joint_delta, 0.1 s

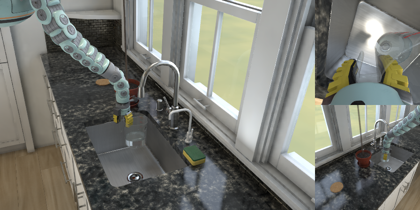R joints 2 10 -14 3 -32 -17 137, 496 162 263, -1 1 -100, 98 -22 -2, 48. Torso joints 963. Camera 1072 -987 1074, -29 83 -48, 94 34 4

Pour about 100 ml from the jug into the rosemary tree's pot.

R492509503485491512535490 T508
